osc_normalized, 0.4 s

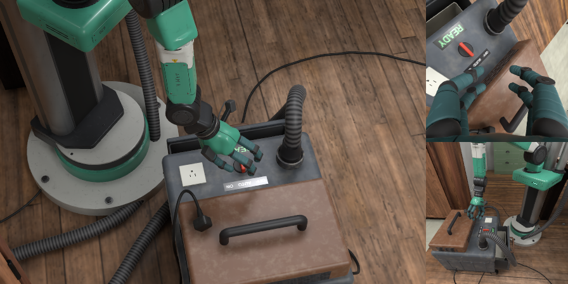R 558 -69 525, 45 23 -86, 88 6 47, 44, tips 18 -30 147, 18 30 147, -18 30 147, -18 -30 147. Camera 989 -791 1932, -31 44 -84, 83 56 -2

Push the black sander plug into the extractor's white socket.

[-0.003, -0.183, 0.089, -0.492, 0.185, 0.366, 0.29, 0.000, 0.000, 0.000, 0.000, 0.000, 0.000, 0.000, 0.000, 0.000, 0.000, 0.000, 0.000]
